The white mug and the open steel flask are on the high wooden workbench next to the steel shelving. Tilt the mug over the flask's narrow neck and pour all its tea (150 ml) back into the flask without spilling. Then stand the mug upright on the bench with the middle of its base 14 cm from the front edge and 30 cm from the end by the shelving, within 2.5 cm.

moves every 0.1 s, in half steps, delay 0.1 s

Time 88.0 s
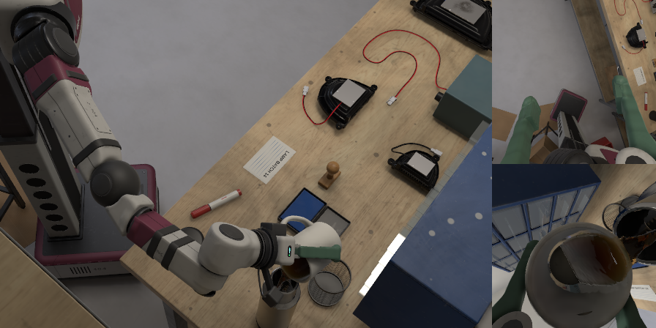C559 R541753354579557522439570537087e445731375 L443699563543590507568473432100e382679600

R490494504504504492500
R488494504506504492500
R488492502506502492500
R488494502506502492500
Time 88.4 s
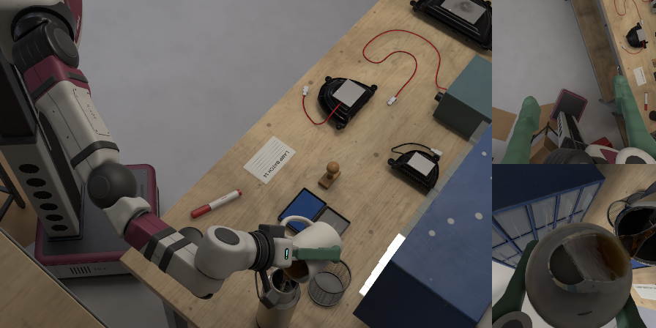C559 R542752354582553522443571540087e444732375 L444699564543590507568473432100e382679600

R488494504506502492500
R488494504506502492500
R488492502506504492500
R488492502506504490500
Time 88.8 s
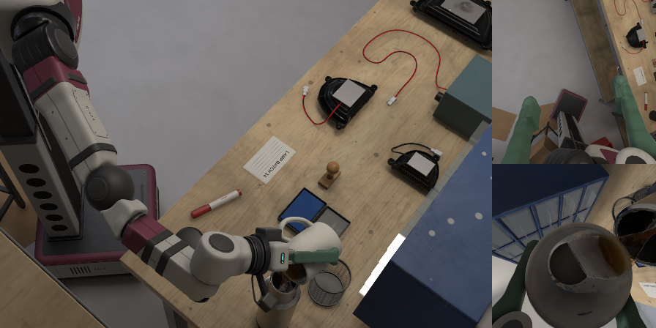C559 R541751353585547524447572545087e443733375 L443699563543590507568473432100e382679600

R488492502504502490500
R486494502506502490500
R486492502508502490500
R486492502508502488500
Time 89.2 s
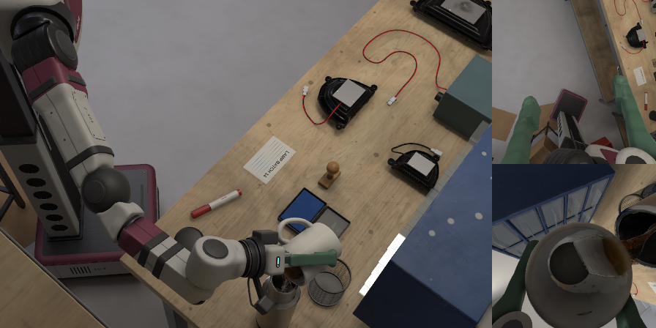C559 R541750352589539525454573550087e440736374 L443699564543590507568473432100e382679600

R486492502508504488500
R486490502510504486500
R484488500510502484500
R484488500511502482500
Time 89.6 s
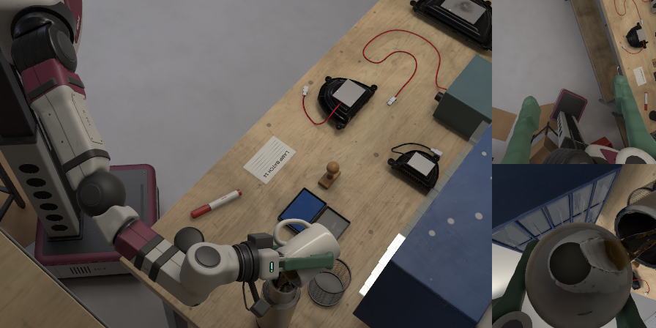C559 R540748351592529526461573556087e438739374 L443699564543590507568473432100e382679600

R484488500513502482500
R484488502510502484500
R486490504508502488500
R486492504506502490500
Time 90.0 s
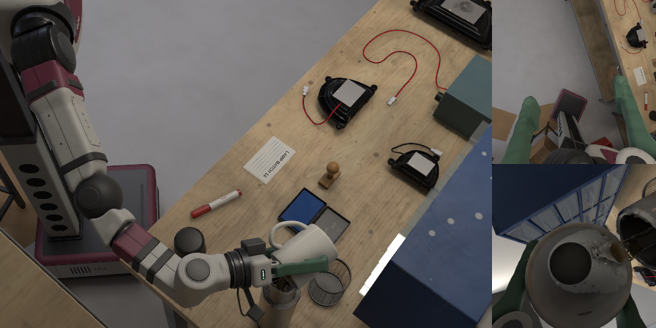C559 R539746350595516527470572562087e436742374 L443699563543590507568473432100e382679600

R486494504504500494500
R488496506502500496500
hold
hold
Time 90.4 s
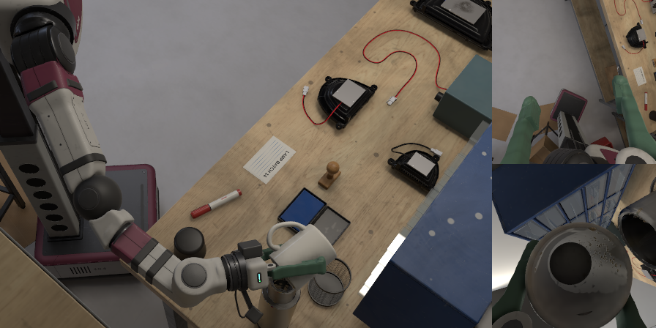C559 R538746350596511527473571565087e436743374 L443699564543590507568473432100e382679600

R490496506
hold
hold
hold
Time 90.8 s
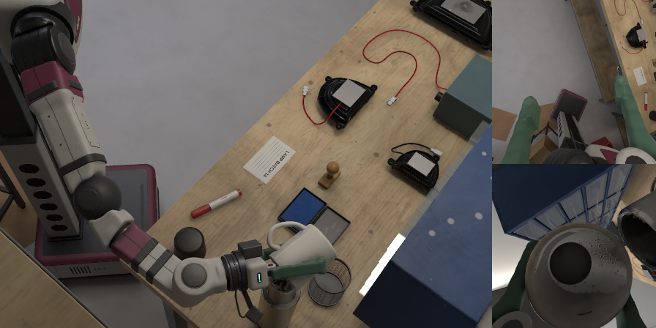C559 R538746350596511527473571565087e436743375 L443699564543590507568473432100e382679600

hold
hold
hold
hold
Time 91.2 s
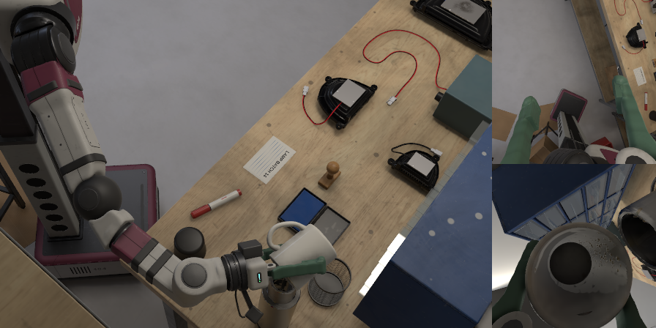C559 R538746350596511527473571565087e436743374 L443699564543590507568473432100e382679600

hold
hold
hold
R490498506498500502500
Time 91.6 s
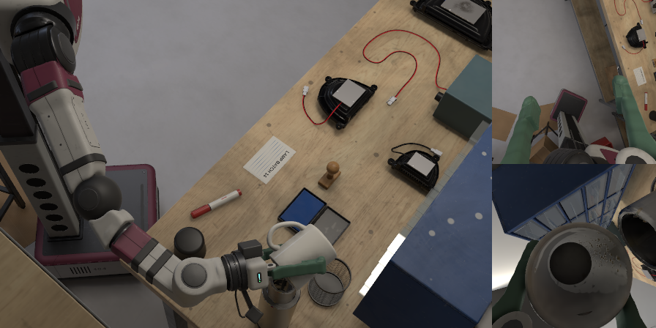C559 R538746350596511527473571565087e436743374 L443699564543590507568473432100e382679600

R492500508494498506500
R492500510490496512500
R494502514485494518500
R495504522481490521500
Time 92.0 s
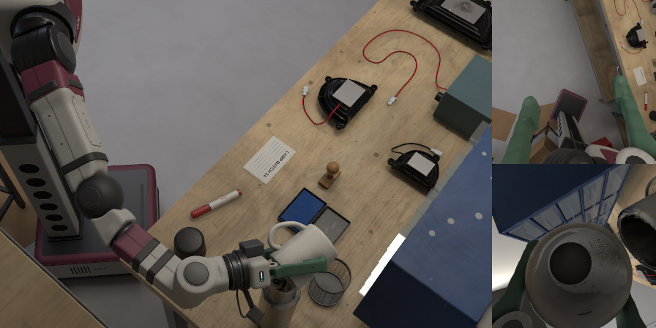C559 R538746350594517528469573561087e438741374 L443699563543590507568473432100e382679600

R497506530479486523500
R495508538479480521500
R493510546479478519500
R488512556479476517500
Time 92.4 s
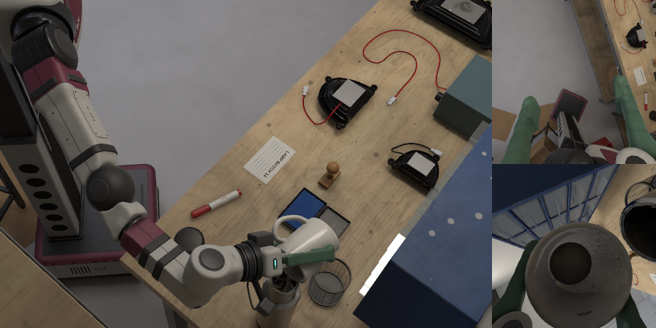C559 R540748355586537534450574545087e444734376 L443699563543590507568473432100e382679600

R484514560480474515500
R478516559482474513500
R476520559482474513500
R472522559480474511500
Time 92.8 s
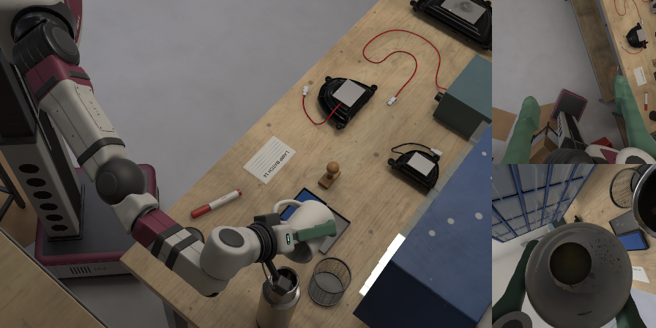C559 R539752366573554543434571523087e447732377 L443699564543590507568473432100e382678600

R472524559480472509500
R470528555478472509500
R470526553478474507500
R469528549478474505500
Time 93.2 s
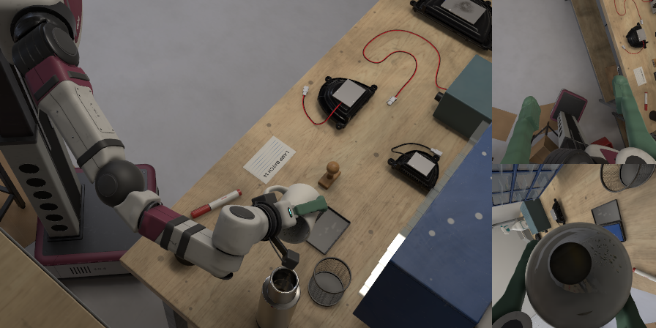C559 R535758378558567547426567496087e447734377 L443699564543590507568473432100e382678600

R469530545476474505500
R471530543476474505500
R473530541476476505500
R473532539474476503500
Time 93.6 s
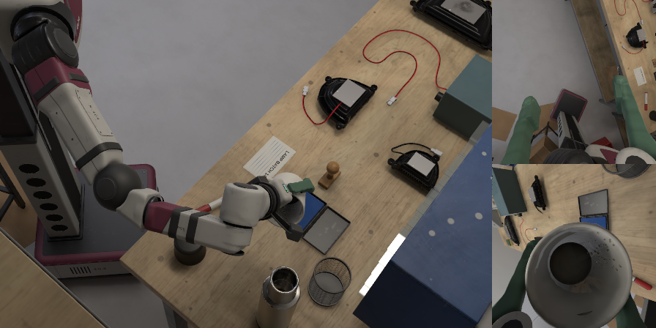C559 R531765388545578544426560470087e446737377 L443699564543590507568473432100e382678600

R473532535474476501500
R473532531474476499500
R475532529472476499500
R477532527472476497500
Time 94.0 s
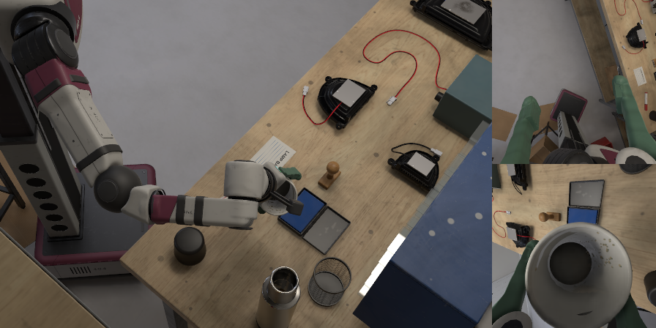C559 R526773396536587534433550445087e445741379 L443699564543590507568473432100e382678600

R477534525474478497500
R479534523474478495500
R479534521472478493500
R481534519472480493500
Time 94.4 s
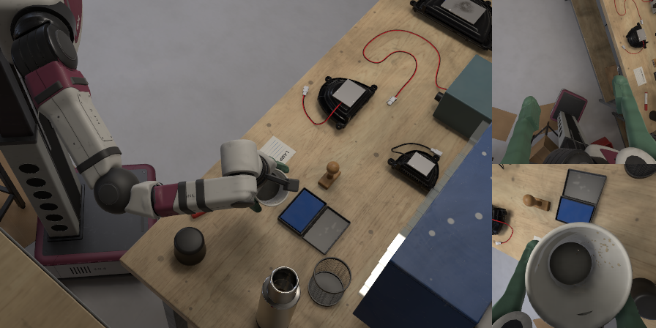C559 R523781402533592521446537425087e444747381 L443699564543590507568473432100e382678600

R481534517472480493500
R484536516472480491500
R486540514472480489500
R488542512474480487500
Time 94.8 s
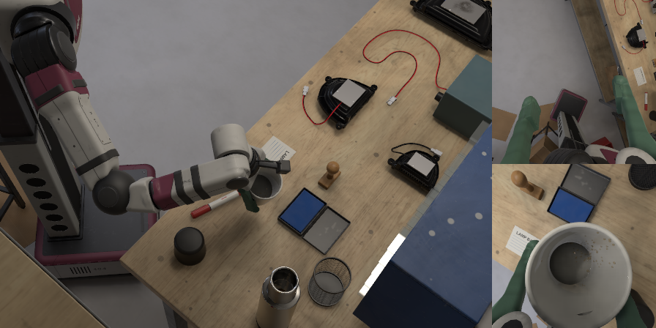C559 R520789406536593506461521410087e441754383 L443699564543590507568473432100e382678600

R488544510474480487500
R490550506476484487500
R492556506480486489500
R492558504486492494500
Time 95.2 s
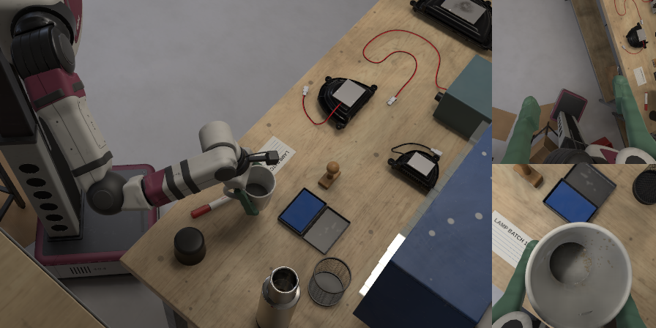C559 R518800408545589494475505403087e436763388 L443699564543590507568473432100e382678600

R492556502494496496500
R494546502
R496532500
R496518500
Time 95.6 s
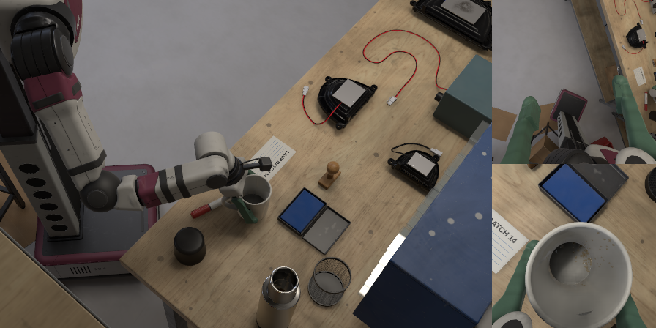C559 R518813409548587490480500402087e431770393 L443699564543590507568473432100e382679600

R494510500
hold
hold
hold
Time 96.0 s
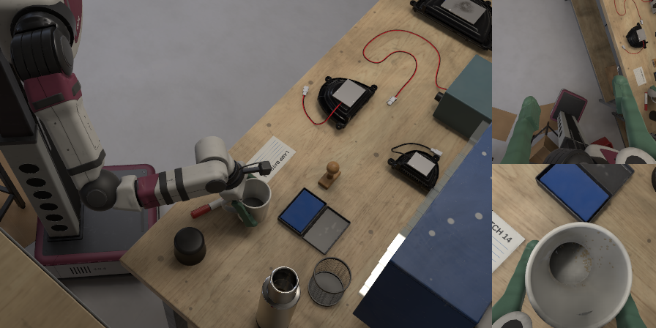C559 R518816409548587490480500402087e431771394 L443699564543590507568473432100e382679600

hold
hold
R498498500
R498498498
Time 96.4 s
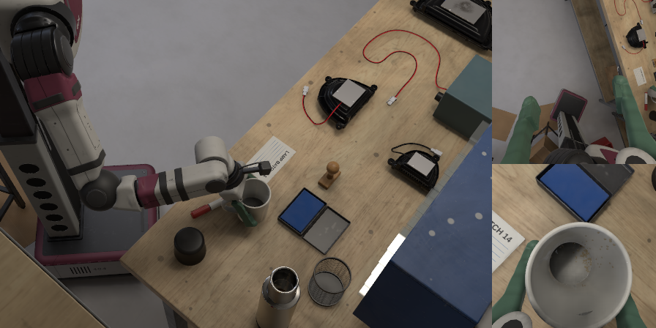C559 R518816409548587490480500402087e431771394 L443699564543590507568473432100e382679600

hold
hold
hold
hold
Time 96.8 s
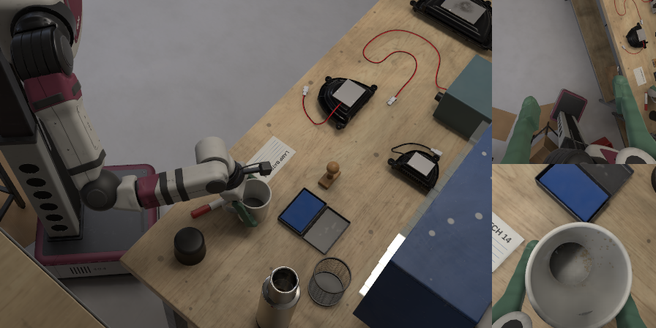C559 R518816408548587490480500402087e431771394 L443699564543590507568473432100e382679600

hold
hold
hold
hold
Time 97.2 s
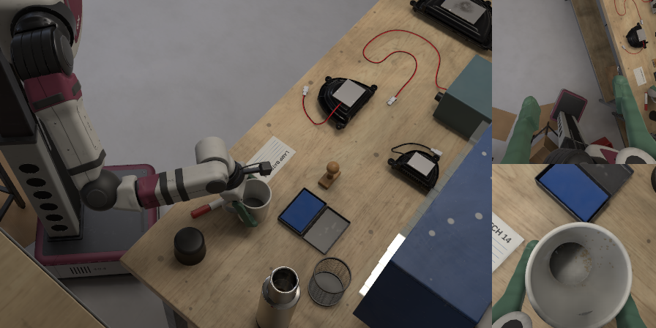C559 R518816408548587490480500402087e431771394 L443699564543590507568473432100e382679600

hold
hold
R496500500500500500513
hold
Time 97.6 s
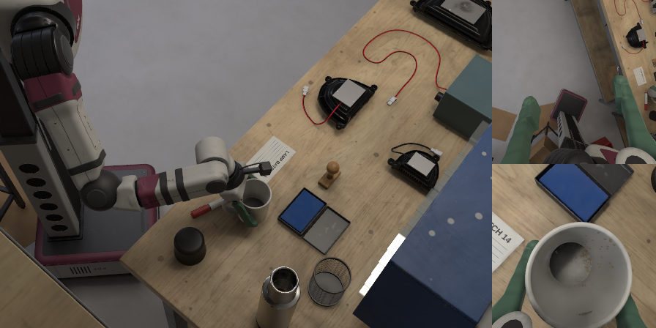C559 R518816408548587490480500402087e431771394 L443699564543590507568473432100e382679600

hold
hold
hold
hold
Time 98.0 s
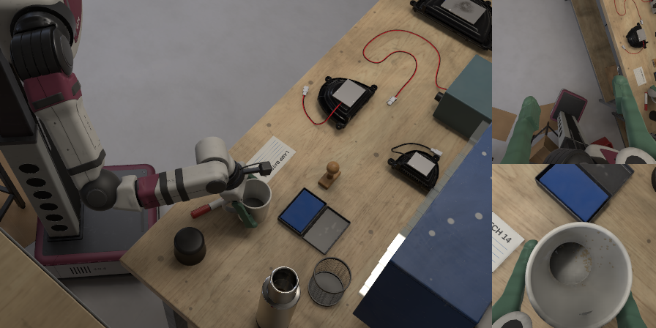C559 R518816408548587491480500402095e431771394 L443699564543590507568473432100e382679600

R496498500
R496488500
R492476502
R488454504
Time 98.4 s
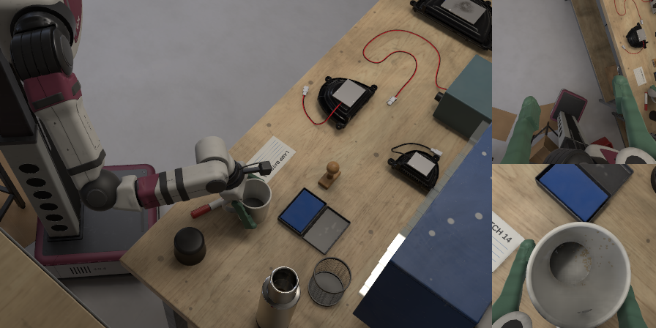C559 R518815408548587491480500402100e431771393 L443699564543590507568473432100e382679600

R482436503
R476422503
R472416503
R470422503
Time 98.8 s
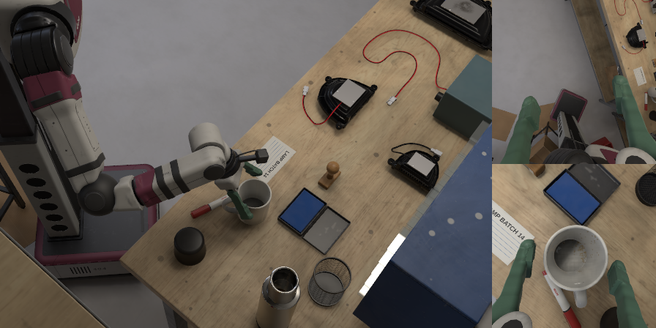C559 R515802409548587491480500402100e432765388 L443699564543590507568473432100e382679600

R472434503
R478454503
R486472502
R492488500
